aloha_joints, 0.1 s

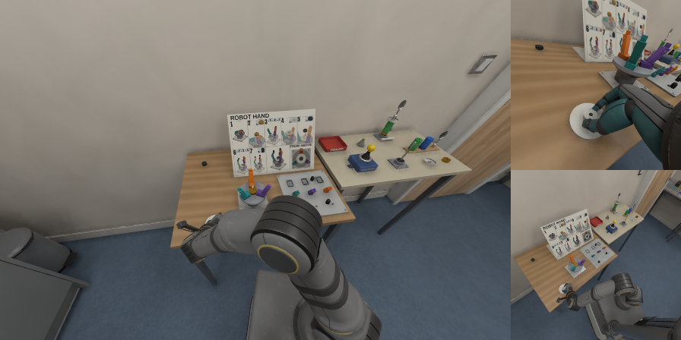R joints -59 30 16 115 102 -53 -5, 310 384 9, 28 42 -86, 84 -54 1, 8, tips 15 27 105, 13 58 105, 5 37 61. Torso joints 470. Base. Head 9 46. Camera 19 172 636, 69 11 -72, 15 -99 0
[-1.027, 0.526, 0.286, 2.000, 1.783, -0.928, -0.079, 0.10, 0.015, 0.027, 0.105, 0.013, 0.058, 0.105, 0.005, 0.037, 0.061, 0.470, 0.000, 0.000, 0.000, 0.155, 0.798]

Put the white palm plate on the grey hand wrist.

[-1.017, 0.494, 0.294, 2.005, 1.806, -0.933, -0.114, 0.00, 0.014, 0.041, 0.100, 0.015, 0.043, 0.101, 0.005, 0.037, 0.058, 0.470, 0.000, 0.000, 0.000, 0.156, 0.798]
